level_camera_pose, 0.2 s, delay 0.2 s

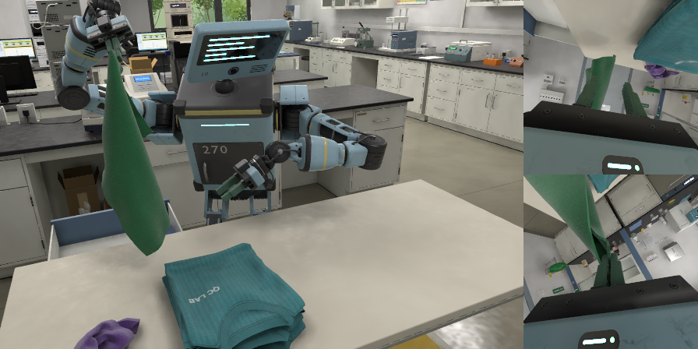R -378 106 1100, 32 57 -76, 94 -29 19, 3. L -131 513 1129, -80 50 -33, 38 1 -92, 44. Base. Camera 1516, -1 37 93, 100 3 0
R405526525532557424594471519003 L467628532420550467538501408044 B500500500

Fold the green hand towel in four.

R405526525532556424594471519002
